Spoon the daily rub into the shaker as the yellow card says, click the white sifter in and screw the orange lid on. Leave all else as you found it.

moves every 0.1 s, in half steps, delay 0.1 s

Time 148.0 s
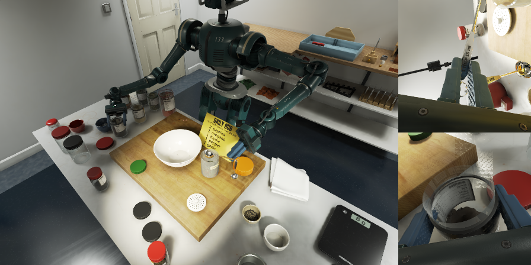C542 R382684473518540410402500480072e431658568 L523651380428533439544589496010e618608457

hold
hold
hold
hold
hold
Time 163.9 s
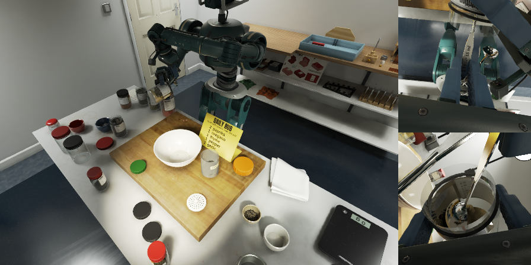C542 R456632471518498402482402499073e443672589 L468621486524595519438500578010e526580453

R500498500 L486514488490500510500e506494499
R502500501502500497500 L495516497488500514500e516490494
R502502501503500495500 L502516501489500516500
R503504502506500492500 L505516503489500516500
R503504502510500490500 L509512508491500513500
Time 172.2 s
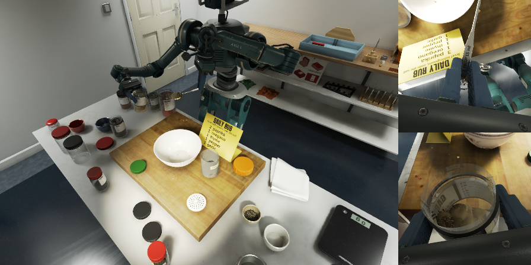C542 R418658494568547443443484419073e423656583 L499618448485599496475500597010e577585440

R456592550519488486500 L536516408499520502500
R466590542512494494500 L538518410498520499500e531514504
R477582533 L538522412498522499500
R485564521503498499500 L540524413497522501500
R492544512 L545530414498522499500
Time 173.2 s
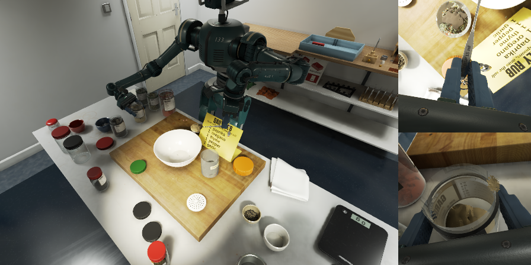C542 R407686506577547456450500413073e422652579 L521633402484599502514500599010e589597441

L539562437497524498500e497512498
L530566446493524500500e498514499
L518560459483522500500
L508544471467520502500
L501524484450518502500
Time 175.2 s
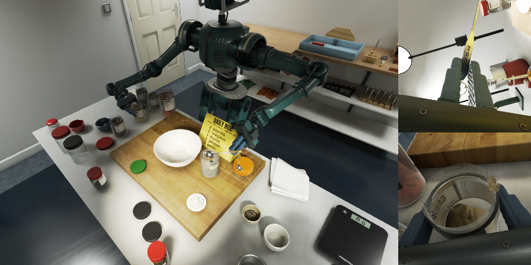C542 R407686506577547456450500413073e421653579 L526648386437507423542586473010e619609458

L494494498456530511500
L493494500454534514500
L492494502451536515500
L492494504449536514500
L494496505453532512500
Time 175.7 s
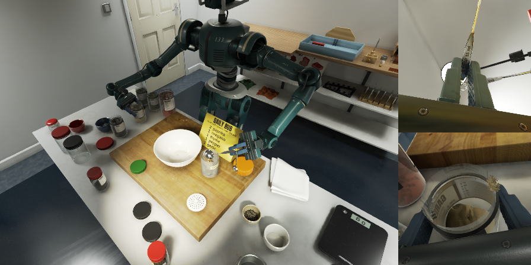C542 R407686506577547456450500413073e422652579 L524647386418470450518569429010e611613452

L495496504463526511500e444526471
L496496502474520509500
L497496501484510506500
hold
hold
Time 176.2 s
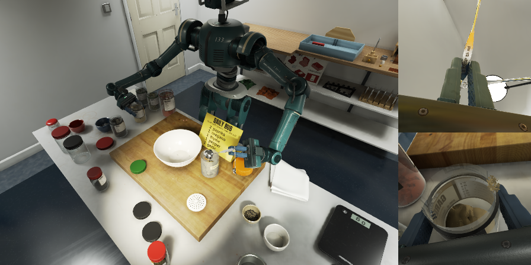C542 R407686506577547456450500413073e422652579 L523647387414454476499549413010e599619446

L500498500500500500500
L500500500
hold
hold
hold
hold
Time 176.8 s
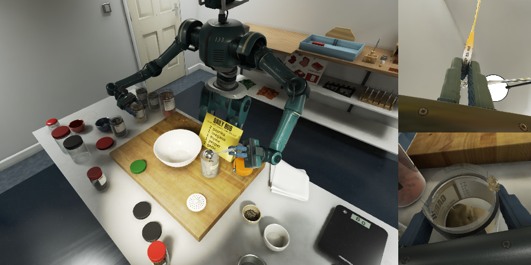C542 R407686506577547456450500413073e422652579 L524646387414454476499548413010e599619445

hold
R500504500502500501516 L498498499509494497500
L499498497522486493500
L503496495537474489500
L507498497548464487500
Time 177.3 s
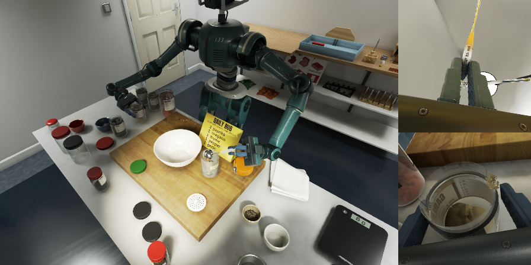C542 R407686506576547456450501413089e422652579 L523646386415460465507558419010e602617447

R502494501 L507498500553462486500
R500492500 L504498501555464484500
R497482501 L503500502549468485500
R496466502 L503502502541474490500
R496456502 L503502502537476492500
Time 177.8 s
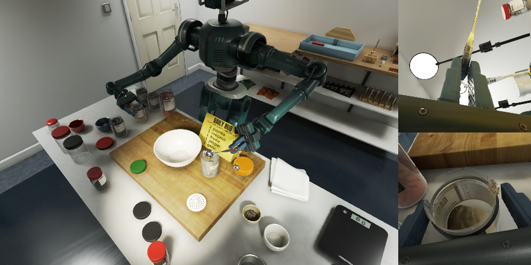C542 R407683506576547456450501413089e421652580 L525646386431496428538583460010e618609457

R496442502 L504502501538476494500
R492420504e479474517 L504502501538476494500
R494410505495496504500e472464520 L506504502539474493500
R501420506489486512500e471460517 L508504503542474492500
R510440507484474520500e475458512 L507504505545472495500
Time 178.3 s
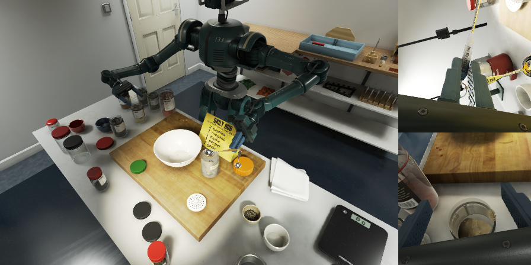C542 R406664507576548457452497412089e417647583 L526646386450528418548588500010e620607459

R514466507477464530500e479462510 L504500505545472495500
R519486508471456538500e482466509 L499490509543472498500
R519496511468450539500e484468509 L490470518538470504500
R516498511469448537500e488472504 L475452526534468511500
R514498512469446537500e488472504 L451444536529466518500
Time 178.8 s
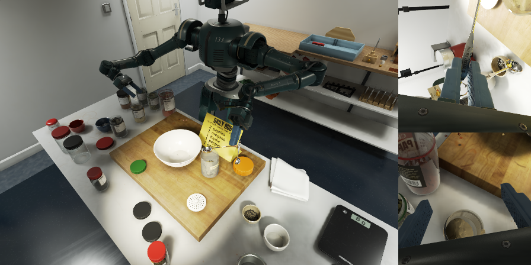C542 R410658510572563472494466406089e412637586 L526642389471558424542579545010e614606454

R513500513471446536500e488474506 L427446542527464521500e419478449
R510500514470444533500e489470509 L411454548526462523500e398472447
R507500515471442531500e491474506 L400464550524462521500e385472452
R504498515471442531500e491476506 L394476551524464521500e376476461
R504498515472442530500e492474509 L392482552524466521500e373480473
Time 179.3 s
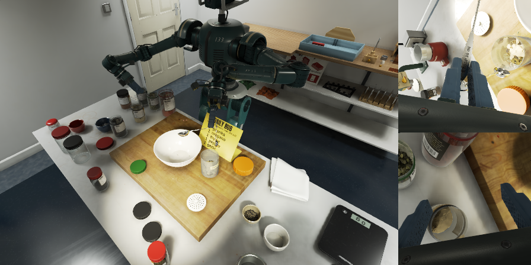C542 R413657513560579487552450431089e409630588 L504630401483571432507570571010e591600441

R503498514475440529500e493478507 L389488552522468520500e374484482
R500496514475438529500e494480505 L386494553522468520500e375488494
R498496513476438527500e493474510 L384498552521468522500
R498496513477438526500e494476513 L386502550521468522500
R498496513479436524500 L387506548521470519500
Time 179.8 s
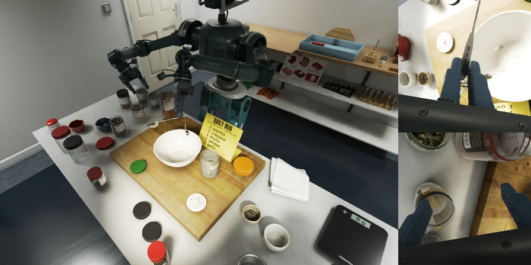C542 R413657517541591496590459483089e407624590 L474628415488582443471552581010e556596438

R496496512480434522500 L386510550521470519500
R494494513481436524500 L385516547521470519500
R495494511481436524500 L385522547520470521500
R494492508484434523500 L386528545518470520500
R493492507486434524500 L388538542518472520500e402510571
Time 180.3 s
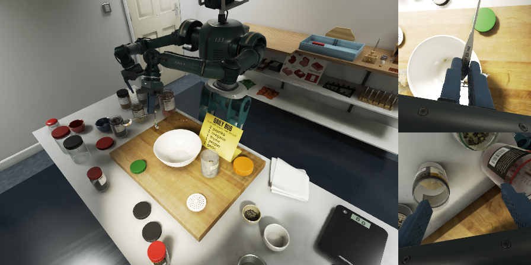C542 R412655520522598498587481545089e406621593 L443632428488589457441528575010e525598449

R493490507486436524500 L395550537518472520500e412510578
R494490505487436523500 L408558531518472520500
R495488504490436522500 L427566525516474519500
R495488504490438522500 L444570517513478516500
R493484503490436525500 L466572511511484512500
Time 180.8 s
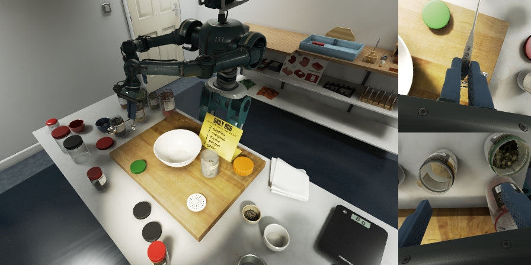C542 R410652522502600494547504588089e406619597 L419647437484594469420506560010e502602470

R494482501489434526500 L484568506506490509500
R497482498491434528500 L502564501
R498480496492436529500 L515560503
R498476496494436530500 L528556509
R499474494493436532500e501482523 L536552515
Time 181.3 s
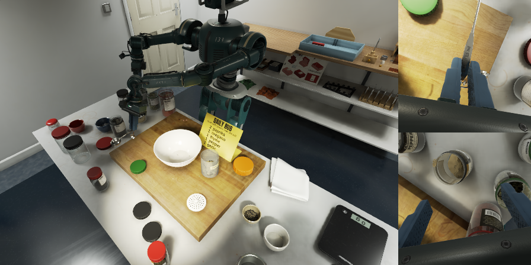C542 R409648521484597481486517598089e406617602 L418665440481594471416500555010e501612472

R499472494495438533500 L537554516e541536455
R501474496495442533500 L531558514e533528469
R501478496496452527500 L525562513e524532483
R501484496496466519500 L519562508
R501490496498482511500 L514556505
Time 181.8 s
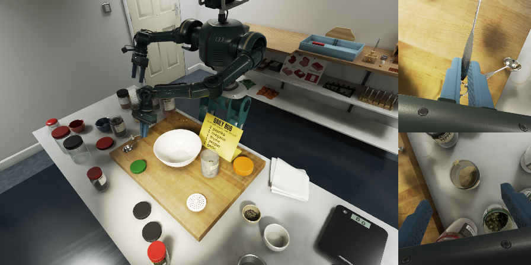C542 R409641520472590465436510576089e407613609 L426680444481594471416500555010e511622462

R501496498499494504500 L508548503
R500498500 L503534502
L502522501
L500510500
hold
